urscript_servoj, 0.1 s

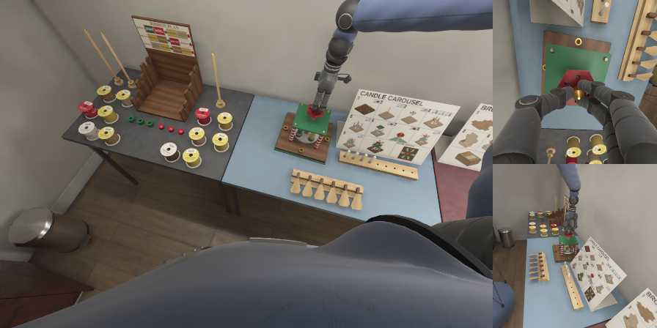R joints 97 51 -118 95 -68 5 -25, 760 -415 241, -4 2 -100, -93 37 5, 3, tips 0 -12 175, 15 14 177, -15 13 177. Torso joints 893. Base. Camera 123 -17 931, 48 -6 -88, -12 -99 0
servoj([1.6932, 0.8838, -2.0617, 1.6572, -1.1905, 0.0807, -0.4295])
rq_move(249)
set_thumb([0.000, -0.012, 0.175])
set_index([0.015, 0.014, 0.177])
set_middle([-0.015, 0.013, 0.177])
set_torso([0.893])
set_base([0.000, 0.000, 0.0000])

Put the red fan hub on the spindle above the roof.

servoj([1.6925, 0.8833, -2.0615, 1.6558, -1.1892, 0.0799, -0.4303])
rq_move(246)
set_thumb([0.000, -0.015, 0.175])
set_index([0.015, 0.016, 0.177])
set_middle([-0.015, 0.014, 0.177])
set_base([0.000, 0.000, -0.0001])
